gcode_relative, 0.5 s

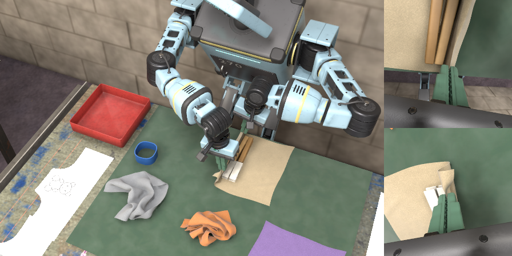R 550 107 913, -1 11 -99, -1 -99 -11, 2. L 375 114 916, -1 -19 -98, 0 -98 19, 2. Base. Camera 1398 460 2158, -58 -31 -75, -44 90 -3

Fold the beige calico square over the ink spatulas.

T1 G91 G1 X-0.4 Y21.7 Z-4.1 A2.1 B-0.2 C0.0 S2.1
T2 G91 G1 X0.0 Y23.3 Z-3.2 A-8.1 B0.1 C0.0 S3.2
